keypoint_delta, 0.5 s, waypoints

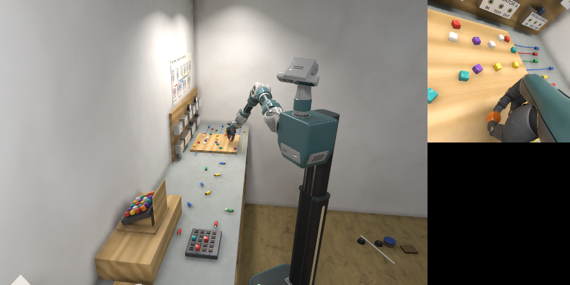R 124 802 1983, 1 100 0, -59 0 80, 5, tips 15 32 124, 16 60 125, 6 45 67, -10 41 59, -21 40 54. Base. Camera 866, 0 39 92, 100 0 0

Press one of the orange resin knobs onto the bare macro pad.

R495486486497500504501500495t501517494i502484494m500500495r499502497l500502497 B500500500
